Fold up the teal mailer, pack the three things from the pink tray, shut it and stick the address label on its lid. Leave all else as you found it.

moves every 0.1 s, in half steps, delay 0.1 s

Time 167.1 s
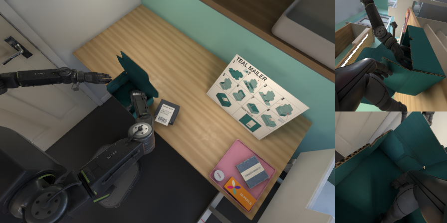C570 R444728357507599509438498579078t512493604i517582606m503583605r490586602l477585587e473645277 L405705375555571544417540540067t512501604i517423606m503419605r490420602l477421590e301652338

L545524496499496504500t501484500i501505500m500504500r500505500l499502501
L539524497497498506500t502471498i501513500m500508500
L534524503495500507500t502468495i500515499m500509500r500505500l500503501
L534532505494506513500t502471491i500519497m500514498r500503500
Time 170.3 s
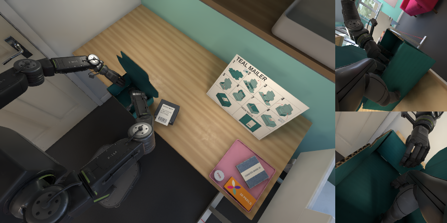C570 R444728357507599508438498579078t512493604i517582606m503584605r490586602l477585587e473644277 L420722380536593510429520568026t513476603i517436605m503439605r490439602l477438592e345647349

L498504500t501492498i500505499m501506499r500503499l500503500
L498504500t501492498m501507499
Lt502491498i500504500
L498504500500500502500t502490498i500504500m500507499r500502500l500501500
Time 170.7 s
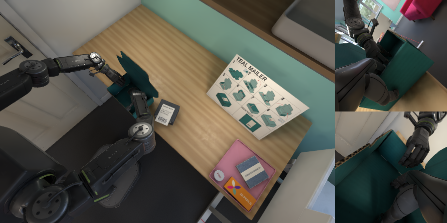C570 R444728357507599508438498579078t512493604i517582606m503584605r490586602l477585587e473644277 L420723380531595505429520568019t512472603i517440604m503441605r490441602l477441592e350648348

Lt503489497i500505499m500508498l500501500
L498504500t503488496i500507499m500509498r500503500l500502500
Lt503486495i500508498m501510497r500504499
L498502500t503485495i500508498
Lt503484494i500509498m501511497r501505499
L496500499t503483494l500501500
L496496499t504481493i499510498m500512497
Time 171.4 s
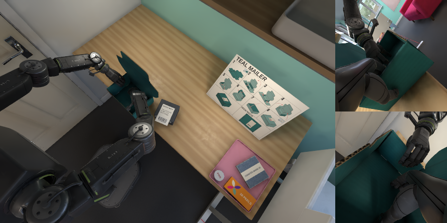C570 R444728357507599508438498579078t512493604i517582606m503584605r490586602l477585587e473644277 L419722380530595504429519568018t512471603i518441605m504441605r489442602l477443592e350647349

L496496499t504480492i499511497m500512496l500502500
L496494499t504478491i499512497m500513496r500505499
Lt504477490i500513496m501513495l501502500
Lt505476489m501514495l501503499
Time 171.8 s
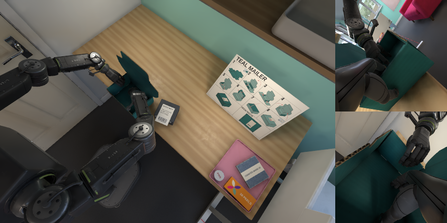C570 R444728357507599508438498579078t512493604i517582606m503584605r490586602l477585587e473644277 L419722380530595504429519568017t512471603i517441605m503442606r490442602l476444592e349647349

L498496502t505474488i500514496r500505498
hold
Lt505472486i500515495m500515494r500506498l500501500
hold
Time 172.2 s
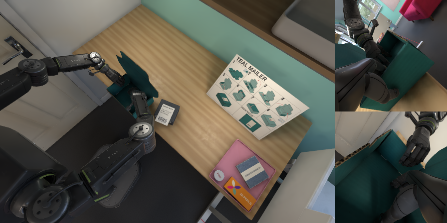C570 R444728357507599508438498578078t512493604i517582606m504584605r490586602l477585587e473644277 L419722380530595504430519568016t512471604i517442605m503443606r489443602l477445591e349647349

Lt503480492i500510497m501510496r500503499
L500498500t501495499i499502500m501502500r500501500l500501500
L500500498t500501500i499499500m501499500r500499500l500499500
L503502496t500501500i500498500m500499500r500498500
L503506496t500502500i500498500m500498500r500498500l500497500
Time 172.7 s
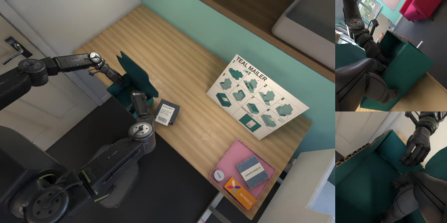C570 R444728357507599508438498578078t512493604i517582606m503584605r490586602l477585587e473644277 L419722380530595504429519568019t512473604i517441605m503442606r489442602l477444592e349647349

L505512497t500502500i500498500m500498500r500497500l500497500
L505518497t501503500i500497500m500497500r500497500l500496500
L504522499t501502499m500498499
L502520498
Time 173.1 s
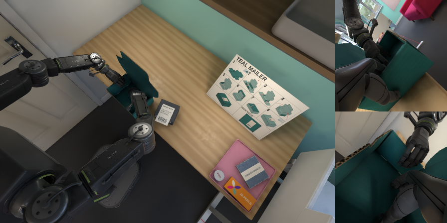C570 R444728357507599508438498578078t512493604i517582606m503584605r490586602l477585587e473644277 L419723379530595504429519568026t512476604i517437605m503438606r489439602l477441592e350648348

Lm500500499
Lt500504500i500499500l500498500
Lt500497500i500503500m500502499r500504500l500501500
Lt501486497i500509499m500506499l500501500
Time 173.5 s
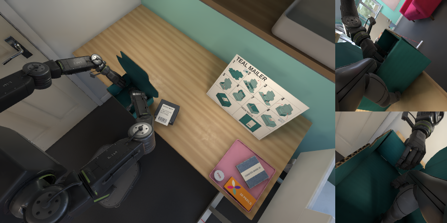C570 R444728357507599508438498578078t512493604i517582606m503584605r490586602l477585587e473644277 L420725379530595504429520568030t513478603i517435605m503436605r489437602l477439592e352649347

L502502500t503470489i500517497m501510498r501504499
Lt506461477i500523492m501513496r501507498
Lr501507498
Lt506462477i499523492m500514496l500502500
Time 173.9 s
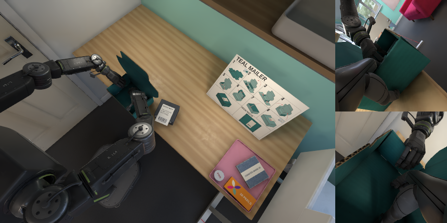C570 R444728357507599508438498578078t512492604i517582606m503584605r490586602l477585587e473644277 L419726379530595505429519568021t513473603i518440605m504440605r490440602l477440592e352650347

hold
Li499519494m500510497r500505499l500502500
Li500516494r500504500
Ri501503499 Li500513495m500505498r500504500
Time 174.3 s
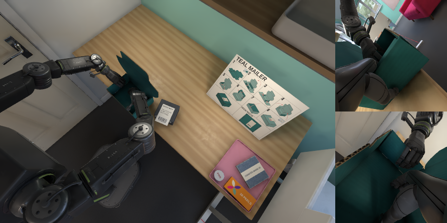C570 R444728357507599509438498578078t512492604i517582606m503583605r490586602l477585587e473645277 L419726380530595505429519568009t513469602i517448603m503447603r490445600l477442592e352650347

L509498493t506464476i500515494m500508498l500505500
Lr500503500
Rt501504501 L507496493r500504499l500503500
Ll500502500
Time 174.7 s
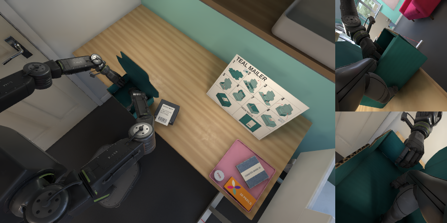C570 R444728357507599509438497578079t511491604i517581607m503584605r490586602l477585587e473645276 L419726380530595505429519568004t513466602i519451603m503449603r490448601l477445592e353650347

Rt501508502i501502499m500500501 Li497514494r500504499
Rt501512503i501500500m500499501
Rt501510503i501501500 L505496495r501505499l501502499
Rt501508502i501502499m500500501 Lr501505498
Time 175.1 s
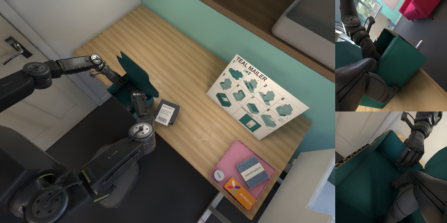C570 R444728357507599509438497578079t511491604i517581607m503584605r490586602l477585587e473645276 L419726380530595505429519568004t513466602i517451603m503449603r489448601l477446592e352650347

hold
Rt501513503i501498500m500498500 L505494497r500506498l501501500
Rt502520504i500495501m500496501 Lr500505498
Rt502523504i500494501m500495501 L505490497
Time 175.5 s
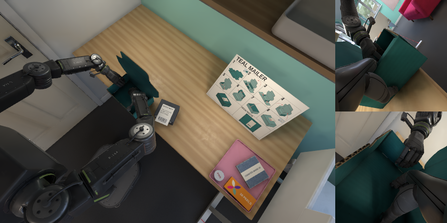C570 R444728357506599510438496578078t511492604i517580607m503584605r490586602l477585587e473645276 L419726380530595505429519568004t513466602i516450603m503449604r490448601l477446591e352649347

L505488497r501506498l500501500
L505486497
Rm500495500 L504486499
L504486499
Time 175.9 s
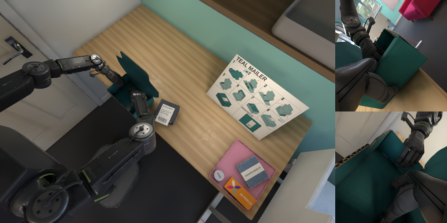C570 R444728357507599509438497578074t511494604i517579607m503583605r490586602l477585587e474644276 L419726380530595505429519568004t513466602i516450603m503449604r490448602l477446592e352649347

Rt502519502i500496500m500496500 Lr500507497l500502500
Rt502516502i500497500m500498500
Rt502512502i500499500m500500501
Rt502509502i501501500m500501501 Lr501507497
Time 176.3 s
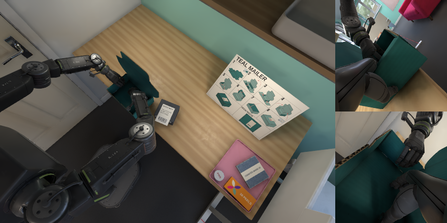C570 R444728357507599509438497578073t511494605i517579607m503581605r490586602l477585587e474644276 L418725380529595505429518568004t513466602i516450604m503449604r489449602l477446592e351649347

Rt502506501i501503499m500502500 Lt506465477l500503499
Rt501504501i501504499m500503500
Rt501503501 L504492499
Rt501502501i500504499 L504498499t505467480i500513495m501506498l501502500
L504498501t502484493i500506498m500503499r500503499l500501500
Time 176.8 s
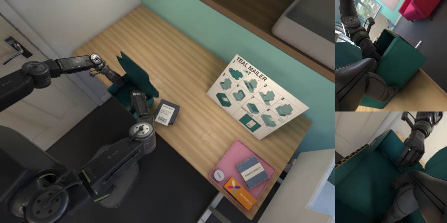C570 R444728357507599509438497578075t511494604i517580607m503582605r490586602l477585587e473644276 L418726380529595505430518569004t513466603i516450604m503449604r490449601l477446592e351649347

L506498501t500501500i500500499m500500499r500499500l500499500
Rt502504501 L506498501500498498500i500499500m500499500
Rt502505501i501502499 L508498503502498498500
Rt502506501 L507500505511496493500
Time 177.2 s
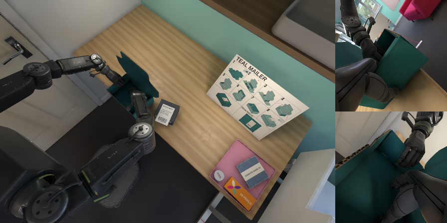C570 R444728357507599509438498578076t511494604i517581607m503584605r490586602l477585587e473644277 L419725380530595505429519568009t513469604i516449604m503448604r490447602l477445592e353649347

Rt502505501 L507500505520496485500t499502501i501496501m500498501l500501500
Rt502504501 L507500505529494478500t500497500i501499501m500500501r500503500l500503500
Rt502503501i501503499 L508500503536492475500t500490497i501502500m500501500
L507500505538492475500t501485494i500506498m500503498
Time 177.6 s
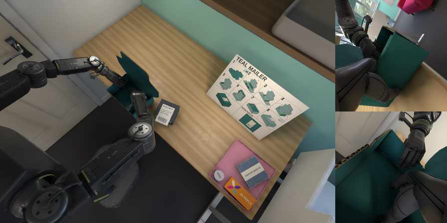C570 R444728357507599508438498579076t511494604i517580607m503584605r490586602l477585587e473644277 L420725381538591516429517568011t513470604i517446605m503447605r490448602l477446592e347649348

Rt502502501i501504499 L508500503536494475500t500489496i500504499m500502499l500501500
L506502503529496480500t499492498i500501500
Rm500501500 L504508501t498494498
Rt502503501i501503499 L502514500511498493500t498495498i500499500m500501500
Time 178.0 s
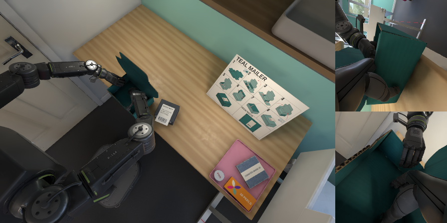C570 R444728357507599509438498579076t511494605i517581607m503584605r490586602l477585587e473645277 L421724382547582533428513569007t515468604i517449604m503448604r489448602l477446592e337651348

Rt502505501i500501499m500499500 L502522498t497497499m500500501r500502499
Rt502506501 L502526498t497498499i500498500
L500526500t498498500r500501500
Rt502505501 L500524502
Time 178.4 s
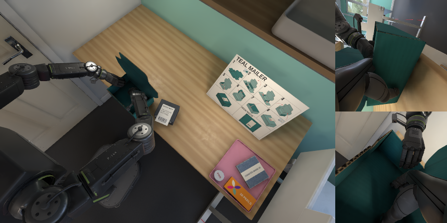C570 R444728357508599508438498579075t510494604i517581607m503584605r490586602l477585587e473645277 L422725382547581536428512568010t513470604i517448604m503448605r489449602l477447592e336652348

Rt503503501i501503499m500500501 Lt500497500i500499501
Rt503502501 Lt500498500m500499500
hold
Rt503501501i501503499m500501500 Li500499500
Rt503502501m501500500 Lt500499499
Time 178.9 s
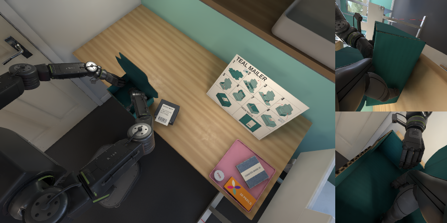C570 R444728357508599509438498579075t510495605i517581607m503584605r490586602l477585587e473645277 L422725382547581536427512568011t512471605i517447605m503448605r489449602l477447592e336652348

Rt503506501i501501500m500499500
hold
L498522502
R499520494t503505501 L498522500t501497500 B501500500
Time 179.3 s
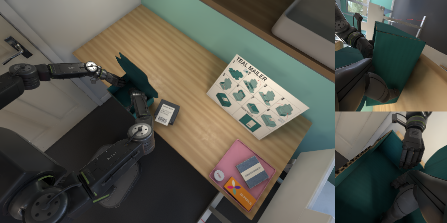C570 R444728357508599509438498579075t510495605i517582607m503584605r490586602l477585587e473645277 L422725382547581535428512568013t512472604i518446605m503447605r489449602l477447592e337652348

R497520492t503503501i501501499e501504496 L497522495t501495499i500502500m500501500r500501500 B503500500
R496520487t503502501m501500500 L495522493 B505500500
R494520485i501502499 L491522491t500496499i500501500 B506500500
R493520481t502502501m500501500 L490522486t500497499 B508500500
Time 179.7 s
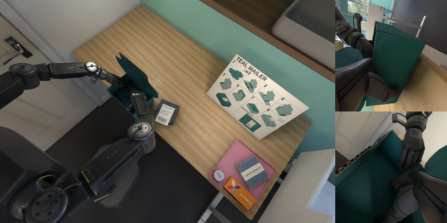C570 R444728357508599509438498579075t510494604i517581607m503584605r490586602l477585587e474643278 L422725382547581535428512568011t513471605i518447605m503448605r489449602l477447592e336652349

R491520477t502501500 L488522482i500499500 B509500500
R489520474t502502500 L489522480t500498500m500499500 B511501500
R488520472t502503501i500502499 L487522478 B512501500
R486520468i500503499 L485522478 B513500500
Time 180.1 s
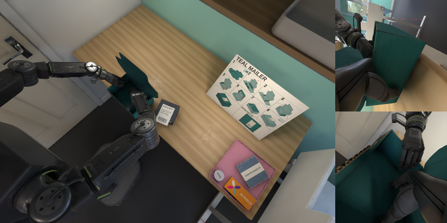C570 R444728357508599509438498579076t511494604i517581607m503584605r490586602l477585587e477641282 L422725382547581536427512568011t512471604i518447605m503448605r489449602l477447592e334651352

R485520466t501503501 L483522475t500498499 B514500500
R485520464 L482522473 B515501500
R483520463t501506501i500502499m500499500 L482522471 B516501500
R481520461 L480522471t500499500 B516500500
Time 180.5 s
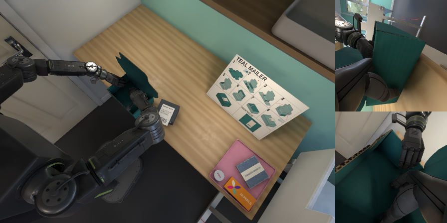C570 R444728357508599509438498578076t512494604i518580607m503584605r490586602l477585587e482638286 L422725382547581536427512568012t512471605i518446605m503447605r489449602l477447592e332650358

R483520461 L480522469 B517500500
R483520461t501505501i500503499 L480522469i500499500 B517501500
R483520463t502503501 L482522469 B516501500
R483520465m500501500 L482522471 B516500500
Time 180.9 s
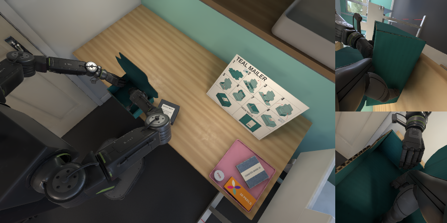C570 R444728357508599508438498578076t511494604i517580607m503584605r490586602l477585587e489642286 L422725382547581536428512568012t512472605i518446605m503447605r489449602l477447592e330649364

R485520464t502502501i501504499 L482522471 B516500500
R487520466 L482522471 B515501500
R486520468 L484522473 B514501499
R486520470t501503501i500503499 L483522475 B513500499
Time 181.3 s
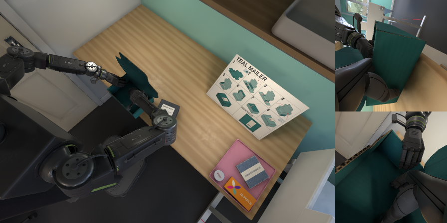C570 R444728357507599509438498578076t511494605i517581607m503584605r490586602l477585587e494646286 L422725382547581536427512568013t512472605i518445605m503447605r489449602l477447592e329648369

R488520472t501506501i500501499m500499500 L487522478 B512500500
R492520473 L489522480 B511500500
R491520477t502507502 L490522482 B510501500
R495520479t502505501 L492522487 B508501500
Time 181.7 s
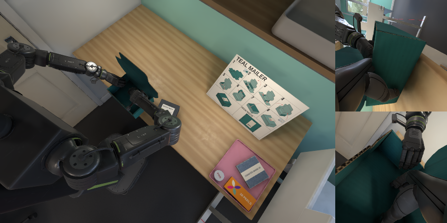C570 R444728357508599508438498578076t511494604i517581607m503584605r490586602l477585587e498649287 L422725382547581535427512568013t512472605i518445605m503447605r489449602l477447592e328647373

R496520483t502504501i501502499 L493522489 B506500500
R498520488t502503501 L495522493 B505500500
R499520490t502502501i501503499m500501500 L497522495
hold
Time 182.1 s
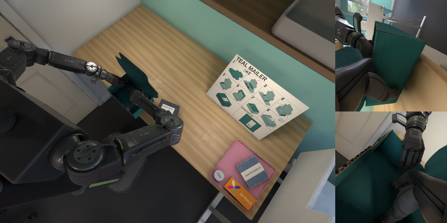C570 R444728357508599508438498579075t510495605i517581607m503584605r490586602l477585587e500650287 L422725382546581535427512568013t512472605i518445605m503447605r489449602l477447592e328646376

hold
Rt503502501
Rt503503501i501502500m500500501
Rt504504501i501501500
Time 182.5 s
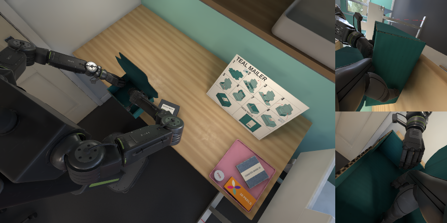C570 R444728357508599508438498579075t509495605i516581606m503584605r490586602l477585587e500651287 L422725382546582535427512568013t512472605i518445605m503447605r489449602l477447592e328646376

Rm501499501
Rt504506501i501499500
Rt504507502i501498500m501498500
Rt504506502i501499500
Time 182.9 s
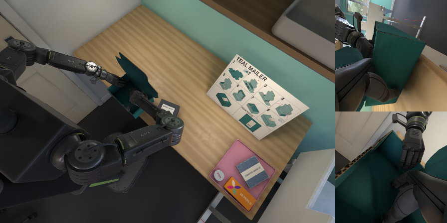C570 R444728357508599508438498579076t509495604i516583606m503585605r490586602l477585587e500651287 L422725382546582535427512568013t512472605i518445605m503447605r489449602l477447592e328646376

Rt504504501i501500500m501499500
Rt504502501
Ri501500500
Rt504501500i501501500
R499502504500500500500t504500500 L499502504500500500500
